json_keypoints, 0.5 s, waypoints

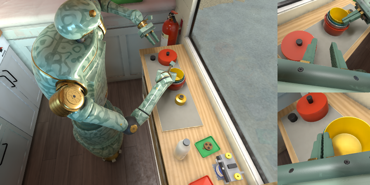R 533 166 108, 19 82 -54, 97 -23 -1, 2. L 446 359 185, 65 -55 -53, -65 -76 0, 30. Base. Camera 419 -558 901, -6 57 -82, 100 7 -3
{"right": {"points": [509.7, 67.9, 172.8, 522.0, 168.5, 107.7, 543.7, 163.3, 107.5]}, "left": {"points": [368.4, 425.1, 248.5, 429.7, 339.9, 185.1, 462.3, 378.4, 185.0]}, "base": [0.0, 0.0, 0.000]}

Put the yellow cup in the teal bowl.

{"right": {"points": [510.1, 67.7, 172.2, 498.3, 174.1, 107.3, 567.7, 157.4, 106.5]}, "left": {"points": [368.8, 425.3, 247.9, 419.2, 327.2, 184.5, 473.7, 391.7, 184.3]}, "base": [-0.1, 0.1, 0.000]}
